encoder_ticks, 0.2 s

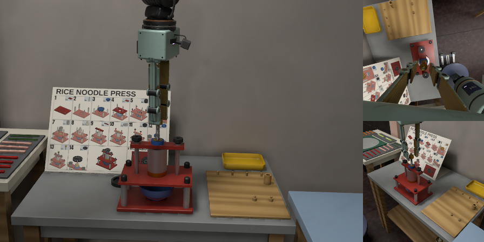R joints -18 20 110 0 49 -120, 656 200 1038, 0 0 -100, -67 -74 0, 44. Torso joints 26. Camera 194 -965 1406, 40 87 -30, 91 -41 3
1846,2281,3300,2046,2609,684,44,26

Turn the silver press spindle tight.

1846,2282,3302,2047,2606,490,44,26
